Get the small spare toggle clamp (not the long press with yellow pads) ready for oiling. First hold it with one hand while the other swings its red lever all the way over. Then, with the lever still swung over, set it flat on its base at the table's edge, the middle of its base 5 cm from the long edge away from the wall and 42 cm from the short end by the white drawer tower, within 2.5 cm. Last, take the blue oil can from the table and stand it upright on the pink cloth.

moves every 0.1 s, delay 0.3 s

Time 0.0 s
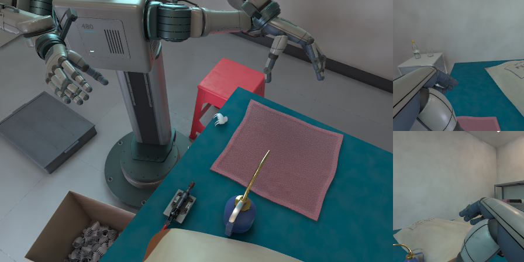C553 R446618369577554465500446416093t515490622i521603619m504605623r487605619l472601598e328591433 L557618376506582443403518515093t515510622i521397619m504395623r487394619l472398598e554642469

hold
R500498500 L500498500
R500492500e500492500 L500492500e500492500
R500484500e500483500 L500484500e500484500
R500477500e500478501 L500477500e500478499
R500475500e500478502 L500475500e501477498
R500476500e500478502 L500476500e501477498
R500480500e500480500 L500480500e500480500
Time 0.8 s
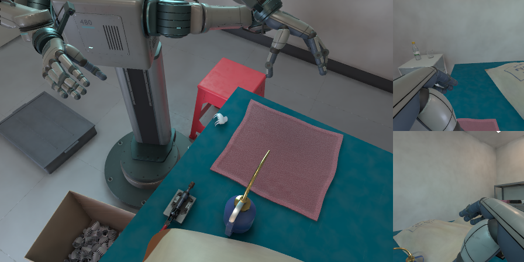C553 R446613369577554465500446416093t515490622i521603619m504605623r487605619l472601598e328587434 L557613376506582443403518515093t515510622i521397619m504395623r487394619l472398598e554638468

R500481500e500480500 L500481500e500481501
R500481500e500480500 L500481500e500480501
R500481500e500481500 L500481500e500481500
R500481500e500481500 L500481500e500481500
R500485500e500483498 L500485500e499483502
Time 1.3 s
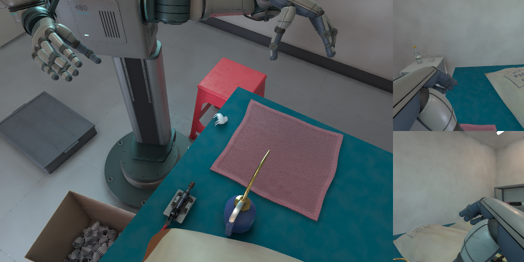C553 R446601369577554465500446416093t515490622i521603619m504605623r487605619l472601598e328575434 L557600376506582443403518515093t515510622i521397619m504395623r487394619l472398598e554626468

R500493500e499489496 L500492500e498490504
L500498500
R500500500
hold
hold
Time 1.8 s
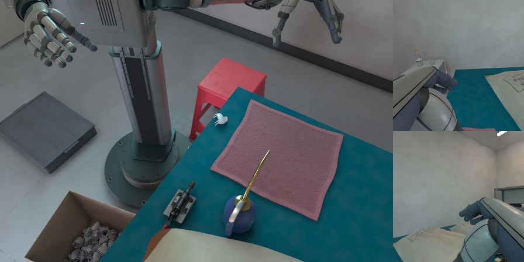C553 R446594369577554465500446416093t515490622i521603619m504605623r487605619l472601598e328566433 L557593376506582443403518515093t515510622i521397619m504395623r487394619l472398598e554617469

hold
Rt509505502i500504498m500501500
Rt537526501i501512495m500511497r500505498l500501499
Rt557556487i503525485m500527489r498516492l497504497
Rt550581467i505530478m500535482r497526484l493511492
Rt513588453m501531480r496526481l490516485
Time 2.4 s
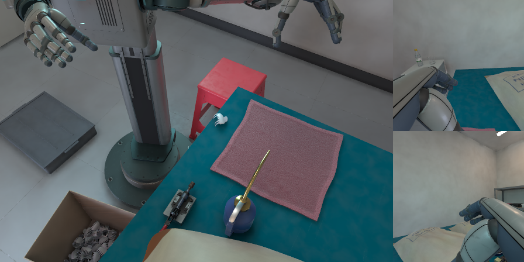C553 R446594369577554465500446416093t519492623i521605618m504606623r487605619l472602598e328566433 L557593376506582443403518515093t515510622i521397619m504395623r487394619l472398598e554617469

Rt486566461m501519484r497521481l492513488
Rt482534478i501503497m500509491
Rt487511494i501499500m500501499
Rt492497507i502493507m500476518r500489510l499497502
Rt490489514i502484514m500421521r503444525l502474517
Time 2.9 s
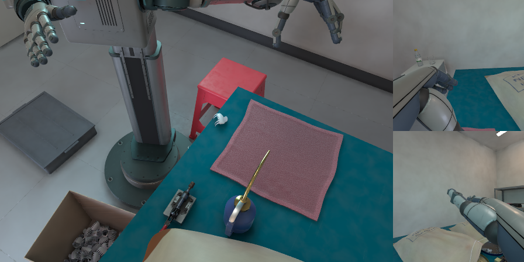C553 R446594369577554465500446416030t567597577i526637596m505646600r483638597l462618585e328566433 L557593376506582443403518515093t515510622i521397619m504395623r487394619l472398598e554617469

Rt483482517i502480515m501394490r507400502l511434514
Rt478481513m501409463r508402468l519419487
Rt481487509i500487507r507437450l517437468
Rt490493502m500486477l511471469
Rt496497501m500496491l506493482
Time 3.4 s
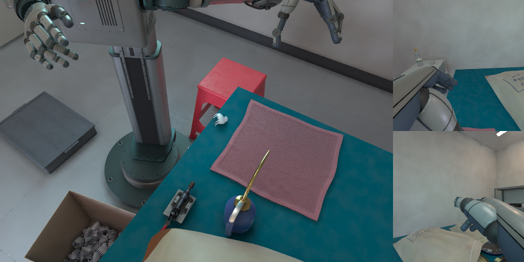C553 R446594369577554465500446416000t547589590i529620611m505557614r486566615l468576603e328566433 L557593376506582443403518515093t515510622i521397619m504395623r487394619l472398598e554617469

Rt500498499m500498492r500499497 Lt500498500i500502501m500502500r500502500l500502501
R501502495501499500500r500500498l501499494 L497504495500501500500t500494500i500503501r500506500l500504502
R503506488503499500500l501500497 L492510487501503501500t500484502i500507502m500504501r500506500
R506511481504498500500l501500498 L487515478501506502500t500495500i500504501m500505500l500503502
R507514475505497500500m500500499 L483520472501507502500t500497500i500503501r500505500l500504502
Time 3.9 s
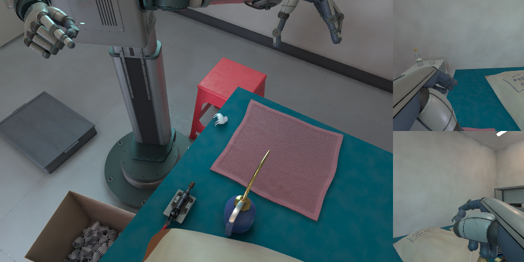C553 R446594369577554466500446416000t533579594i529611615m505529576r492526569l481529566e328566433 L556594375506582443403518516093t515508622i521398620m504396623r487397620l472400599e554617468

R506519472507498499500 L479525468501508502500t500500499m500503500l500501501
R504524472508499498500 L475527466501509502500m500504500l500502501
R502528474508500498500 L473529466501510502500i500503501m500504500
R500532477507501498500 L472531467500511502500t500485500i500508502m500505500r500501500
R498535482507501497500 L471531469499510502500t500501500i500501500m500501500
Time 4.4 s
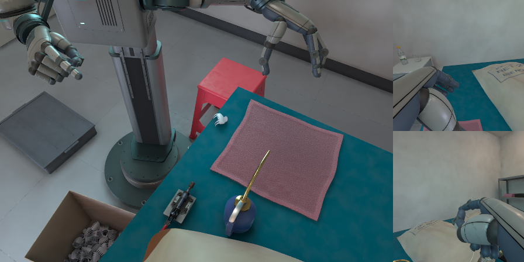C553 R449603356579556475503456410000t533578594i529611615m505529574r492526568l481529564e333570423 L545605360495583445405514529082t515499622i521403621m504402623r488404620l472404601e556617461

R497536486508501497500 L470531472499510501500t500503500i500501500
R495537488508501497500 L469533474499511501500i500498500
R494537491508501496500 L469535476498511501500
R494539493508502496500e494531492 L468537479497511501500
R493539494507502497500e497529493 L467538483497512502500
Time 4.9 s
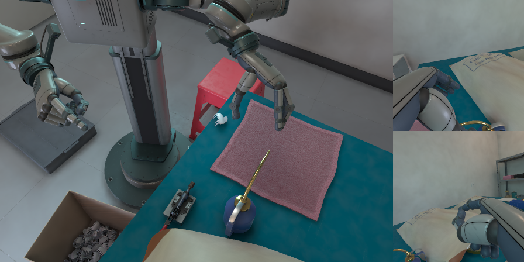C553 R448622346581555482500470405000t533578594i529611615m505529574r492526568l481529564e334581413 L529623344483583447413512547078t515499622i521406622m504405623r488405620l472405602e557615454

R493538496507502497500e496526496 L469540487497512502500
R493539497508502497500e497528497 L470543492496512501500
R493538497507502497500e496528499 L475544499496511501500
R492539498507502498500e498527499 L481547506496511502500
R493535499507502498500 L486547515495509501500
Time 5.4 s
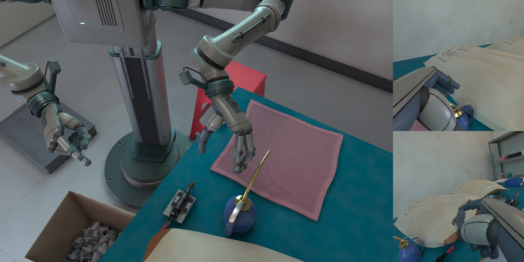C553 R445642344584552487495483402000t533578594i529611615m505529574r492526568l481529564e332594410 L512642335470580448423513563079t515500622i521406622m504405623r488405620l472405602e557614449

R494531500506502498500 L489545523494507501500
R495526501505501498500 L489541515496504501500
R496520500504501498500 L487537498
R497515499503501499500 L488530488
R497511498 L492522488500500500500
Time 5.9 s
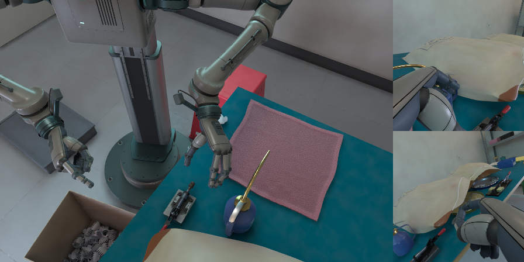C553 R442662344587549491491497400000t533578594i529611615m505529574r492526568l481529564e331610410 L502669342460574447435517574079t515500622i521406622m504405623r488405620l472405602e557617453

R499505500 L496512493
R500500501500501500500 L498504498
hold
hold
L496505496
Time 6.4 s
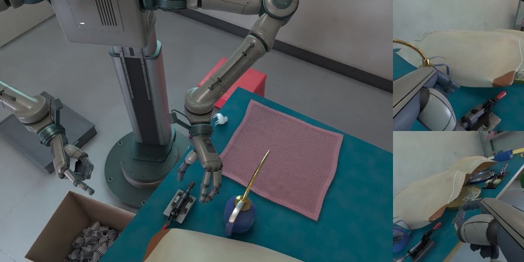C553 R441667343587549491490500400000t533578594i529611615m505529574r492526568l481529564e331613411 L498679338459574446435518574079t515500622i521406622m504405623r488405620l472405602e556612438

L491511493
L488516490
L486519489
L487517490
L489513492
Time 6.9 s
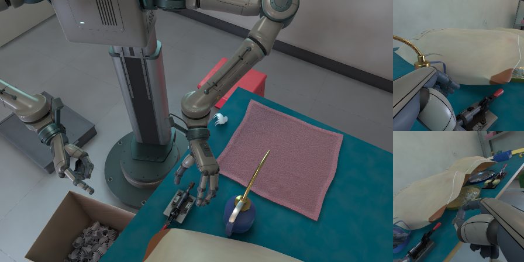C553 R441667343587549491490500401000t533578594i529611615m505529574r492526568l481529564e331613411 L495684335459574446435518574079t515500622i521406622m504405623r488405620l472405602e554607426

R500500501 L492509494
L495506496
hold
hold
L500500500
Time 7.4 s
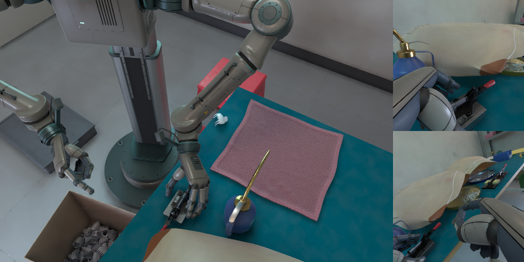C553 R441667344587549491490500401000t533578594i529611615m505529574r492526568l481529564e331613411 L489690331459574446435518574079t515500622i521406622m504405623r488405620l472405602e547605411

hold
hold
L500502500500501499500
L500504500
L500505500
L500505500
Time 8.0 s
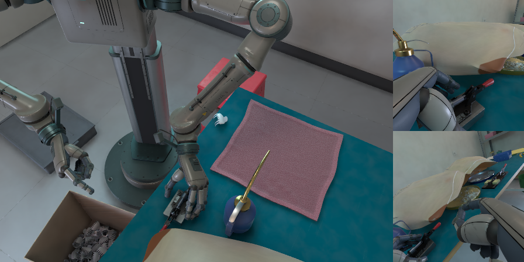C553 R441667344587549491490500401000t533578594i529611615m505529574r492526568l481529564e331613411 L489691331460574447435518574079t515500622i521406622m504405623r488405620l472405602e547605411

L500505500
L500500500
hold
hold
hold
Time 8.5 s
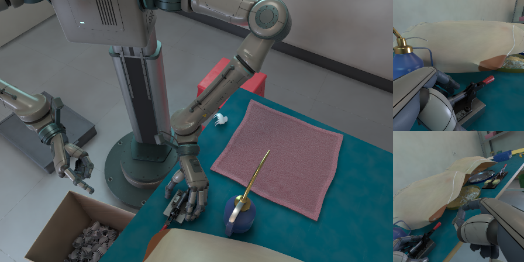C553 R441666344587549491490500401000t533578594i529611615m505529574r492526568l481529564e331613411 L489693331459574447436518574079t516499622i521406622m504405623r488405620l472405602e546605410

hold
hold
Lt500495500i500505501m500504500r500504500l500504502
hold
Li500505501m500504500r500504500
Lt499497500i500505501m500504500r500504500l500504501
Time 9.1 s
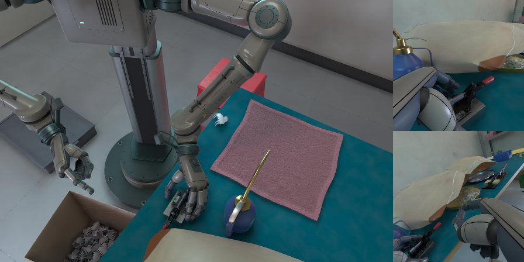C553 R441667344587549491490500401000t533578594i529611615m505529574r492526568l481529564e331613411 L489692331460574447436518574079t515500622i521406622m504405623r488405620l472405602e546605410

Lt499497500i500505501m500504500r500504500l500504501
Li500504500m500505500r500504500
Lt500503500m500505500r500505500l500499500
Li500501500m500505500r500505500
Li500504500m500505500r500505500l500499500
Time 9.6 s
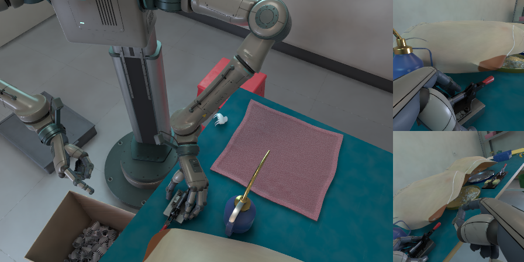C553 R441667344587549491490500401000t533578594i529611615m505529574r492526568l481529564e331613411 L489692331460574447436518574065t515493622i521414623m504412623r488412620l472412604e546605410

Lm500501500r500505500l500503501
Li500503500r500505500l500504501
Li500502500r500505500l500504501
Li500503500r500505500l500503501
Lr500505500l500501500
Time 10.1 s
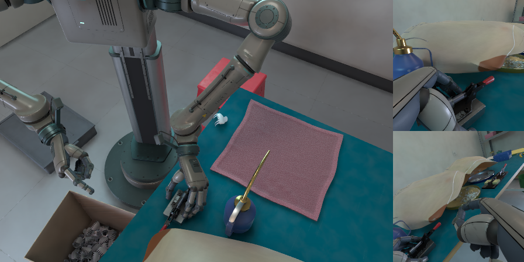C553 R441667344587549491490500401000t533578594i529611615m505529574r492526568l481529564e331613411 L489692331460574447436518574064t515496622i521419623m504416623r488418620l472412605e546605410

Lr500505500
Li500504500r500500499l500502501
Li500505500r500499500l500499500
Li500506500r500499500
Lt500496500i500503500m500501500l500506501
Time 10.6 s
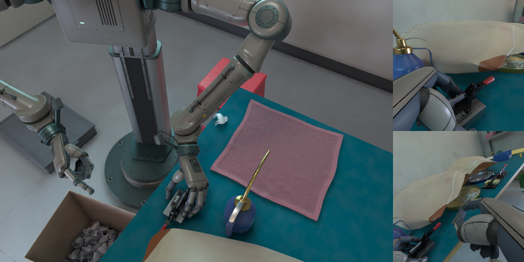C553 R441667344587549491490500401000t533578594i529611615m505529574r492526568l481529564e331613411 L489692331460574447436518574063t515497622i521422623m504416623r488425620l472416606e546605410

Lt501482499i500509499m500505499r500502500l500509502
Lt502466494i499518496m500510498r500505499
Lt504454486i499526493m500514497r500507499
Li499524493m500513497r500507499
Lt504455482i499524493m501519496r501508499l500506500
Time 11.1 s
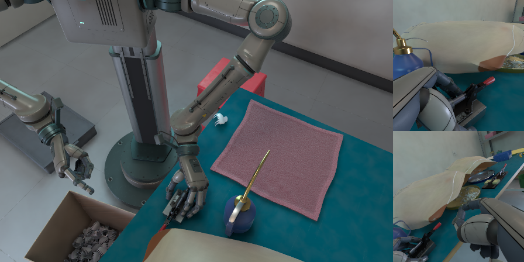C553 R441667344587549491490500401000t533578594i529611615m505529574r492526568l481529564e331613411 L489692331460574447436518574055t515492622i521426623m504417623r488424620l472421607e546605410

Li499525493
hold
Lr500508498
R501501500 L501500499
R504503499 L501498499
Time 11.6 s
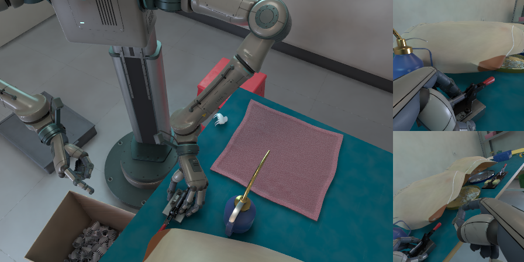C553 R441667344587549491490500401000t533578594i529611615m505529574r492526568l481529564e331613411 L489692331460574447436518574045t517486623i522432623m504419623r488425620l472430608e546605410

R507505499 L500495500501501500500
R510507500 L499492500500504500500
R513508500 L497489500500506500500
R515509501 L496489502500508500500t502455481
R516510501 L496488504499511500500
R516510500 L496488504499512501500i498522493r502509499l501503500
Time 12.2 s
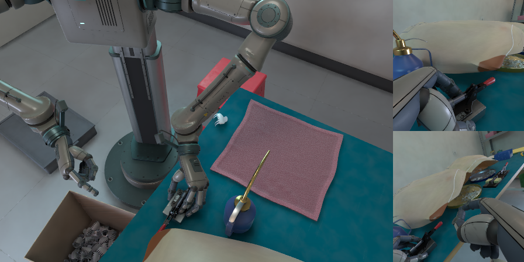C553 R444669343587549491490500401000t533578594i529611615m505529574r492526568l481529564e334616408 L489691331458575449438518577045t516486623i522432623m504419623r487425619l472430608e548605413

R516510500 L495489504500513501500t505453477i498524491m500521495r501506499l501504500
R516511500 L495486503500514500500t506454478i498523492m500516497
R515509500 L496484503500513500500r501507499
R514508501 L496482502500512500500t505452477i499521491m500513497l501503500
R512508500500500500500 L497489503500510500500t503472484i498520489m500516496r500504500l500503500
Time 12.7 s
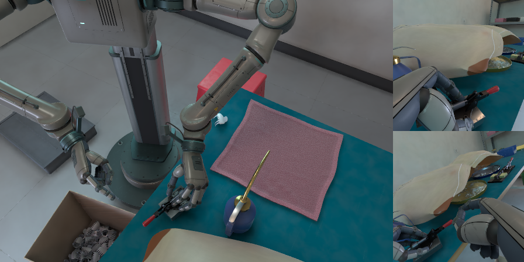C553 R452674343587549491490500401000t533578594i529611615m505529574r492526568l481529564e340620404 L486687333448574458454517587032t515482622i521442621m505426622r487425619l472430608e552605421

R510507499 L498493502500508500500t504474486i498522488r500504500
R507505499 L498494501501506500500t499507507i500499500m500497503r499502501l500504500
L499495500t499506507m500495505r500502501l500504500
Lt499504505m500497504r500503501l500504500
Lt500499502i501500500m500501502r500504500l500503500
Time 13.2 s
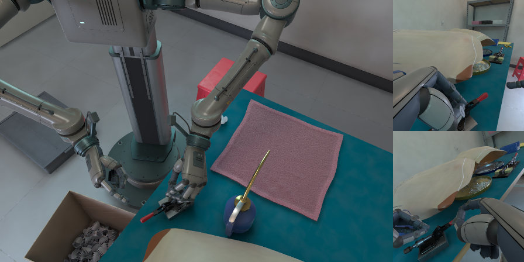C553 R460679343587549491490500401000t533578594i529611615m505529574r492526568l481529564e346624401 L484679334441575469473518595000t516455615i521449620m504448618r488433619l472435608e555608430

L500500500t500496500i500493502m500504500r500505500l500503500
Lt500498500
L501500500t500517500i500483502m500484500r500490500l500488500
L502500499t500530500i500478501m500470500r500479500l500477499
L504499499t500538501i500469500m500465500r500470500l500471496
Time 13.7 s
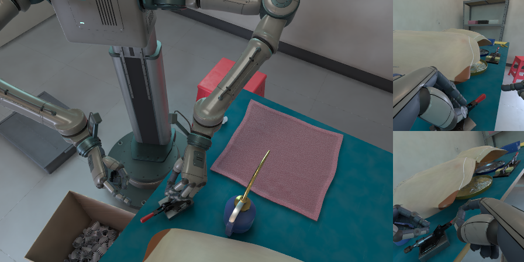C553 R461679343587549491490500401000t533578594i529611615m505529574r492526568l481529564e347625401 L484678334440575471475517595000t515459622i521446621m504445623r488438619l472440608e555608432

L505499498t500527500l499480496
L505499498t500514499m500488499r500487499l500488496
L505498498500499500500l500494498
L505499499m500498500r500498500
L504499499
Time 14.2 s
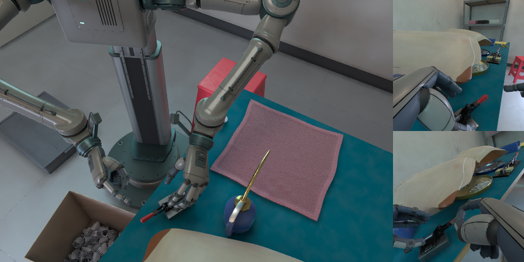C553 R460679343587549491490500401000t533578594i529611615m505529574r492526568l481529564e347625401 L485678334440575471476517595069t515495623i521410623m504411623r488410620l471412605e556609433

L503499499
L503500500t500502500i500498500m500499500r500499500l500499499
L502500500t500503500i500497499m500498500r500498500l500498499
hold
Li500499500
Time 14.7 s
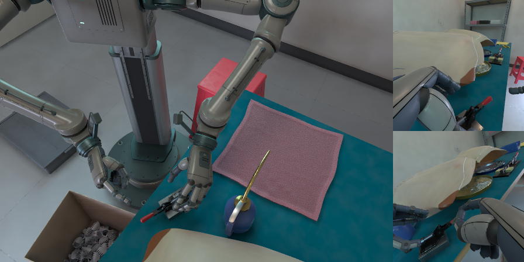C553 R460679343587549491490500401000t533578594i529611615m505529574r492526568l481529564e347625401 L488677333440575471475517595074t515497622i521408622m504408623r487407620l472407603e556610435

hold
hold
L499507500499500501500
L499515499
L499520498500500500500
L499523499
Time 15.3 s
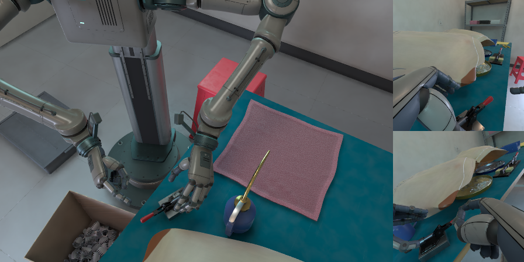C553 R460679343587549491490500401000t533578594i529611615m505529574r492526568l481529564e347624401 L488678333440574470474518595078t515499622i521406622m504406623r487405620l472406602e556610434

L498521500
L499517499
L499512499
L499508500
L499504500
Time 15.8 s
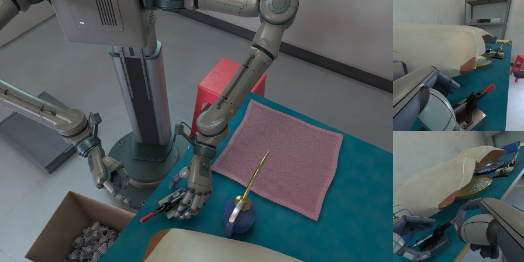C553 R460679343587549491490500401000t533578594i529611615m505529574r492526568l481529564e347624401 L487689333440574470475518595078t515499622i521406622m504406623r487405620l472406602e553606423

L500501500
hold
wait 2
L500502500
L501504500
L501505500
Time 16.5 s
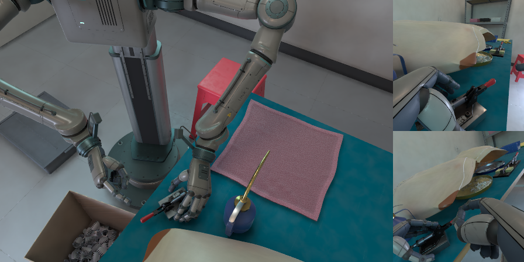C553 R460679343587549491490500401000t533578594i529611615m505529574r492526568l481529564e347624401 L487691333440574470474518595078t515499622i521406622m504406623r487405620l472406602e552607421

L500505500
L500500500
hold
hold
hold
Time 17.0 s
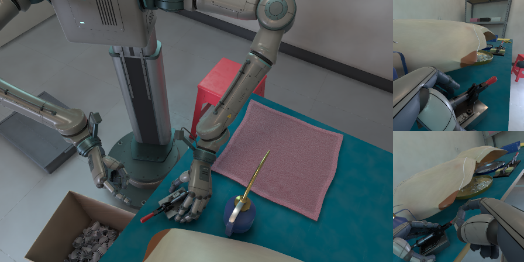C553 R461679343587549491490500401000t533578594i529611615m505529574r492526568l481529564e347624401 L487693333440574470475517595078t516499622i521406622m504406623r487405620l472406602e552607421

hold
hold
L499500500499500500500t499497500i500503501m500504500r500503500l500503501
L499500500498500499500t499496500i500505501m500505500r500505500l501504502
L499501500t500495500m500505500
L500501501499500499500t500495500i500505501m500505500r500505500l500501500
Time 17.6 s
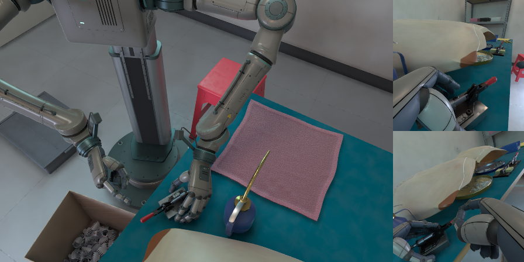C553 R460679343587549491490500401000t533578594i529611615m505529574r492526568l481529564e347624401 L487692333440574470475518595078t515499622i521406622m504406623r487406620l472406602e552607421

L500501501498500499500i500505500m500505500r500505500l500503501
Lt499496500i500505500m500505500l500504501
Lt499496500m500505500r500505500
L500501499t499496500i500505500m500505500r500505500
Lt499496500i500506500m500505500r500505500l500499500
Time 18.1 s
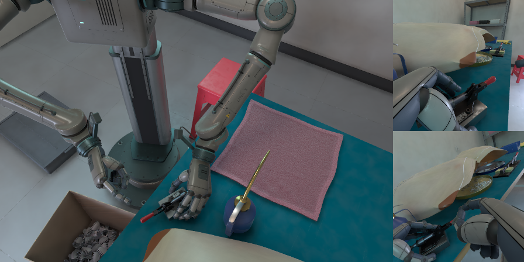C553 R460679343587549491490500401000t533578594i529611615m505529574r492526568l481529564e347624401 L487693333441574468475521594064t516494622i521415623m504414623r488414620l472412604e552607421

Lt498501500i500506500m500505500r500505500l500498500
Li500505500m500505500r500505500l500499500
Li500505500m500501500r500505500l500503501
Li500505500m500499500r500505500l500504501
Li500505500r500505500l500504501
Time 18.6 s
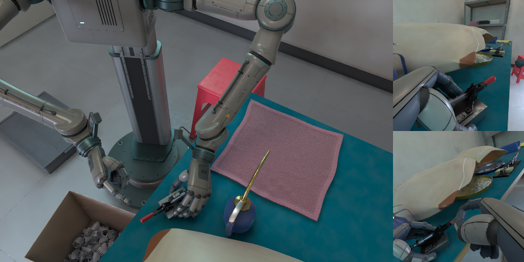C553 R460679343587549491490500401000t533578594i529611615m505529574r492526568l481529564e347625401 L487693333441574468475521594056t517492622i521422623m504420623r488420620l472412605e552607421

Li500505500r500505500l500504501
Lt499494500i500503500m500502500l500506501
Lt500479498i500510499m500507499l500510502
Lt501464493i499518496m500511498r500501500
Lt502461490i499521495m500512497r500502500
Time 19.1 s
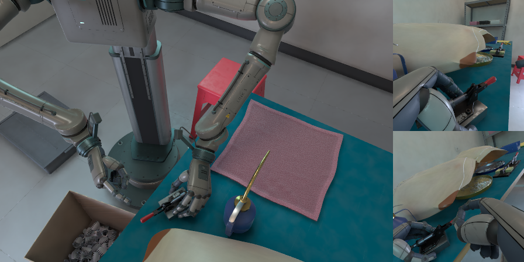C553 R460679343587549491490500401000t533578594i529611615m505529574r492526568l481529564e347624401 L487693333441574468475521594055t516493622i521426623m504420623r488427620l472417606e552607420

Lt502462488i499522494m501516496r500508498l501503500
Lt502460486i499519495m501519495r501509498l500506500
Lr501510498
Lr501508498l500504500
hold
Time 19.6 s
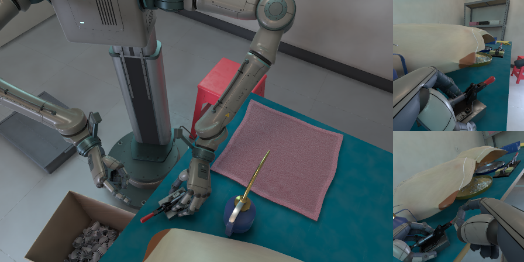C553 R460679343587549491490500401000t533578594i529611615m505529574r492526568l481529564e347625401 L487692333441574467475522594046t517488623i522433622m503421623r487427620l472427608e552607421

hold
L500500498
R501501499 L500497498
R501501499 L500491498
R501501500 L500483498
R501501501 L499474498
L498467501t501461486m503520495
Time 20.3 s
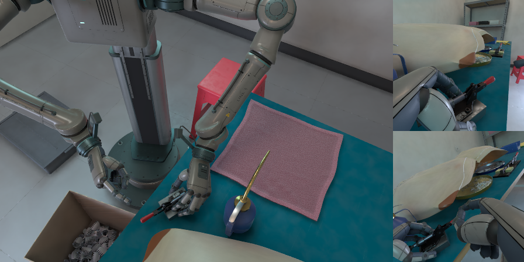C553 R461679343587549491490500401000t533578594i529611615m505529574r492526568l481529564e347625401 L487692333441574468475521595045t517487623i521433622m502421623r487427620l472432608e552607421

R500500501 L496470502
R500500500 L493479503499502500500
L493488503
R500500500 L494493503500502500500
L496496502
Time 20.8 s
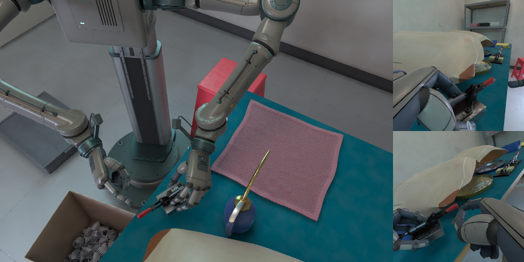C553 R461680343587549491490500401000t533578594i529611615m505529574r492526568l481529564e348625401 L486680333441574468475521594045t516487623i521433622m503420624r487427620l472432608e555608431

hold
R500500501
hold
L500498500
hold
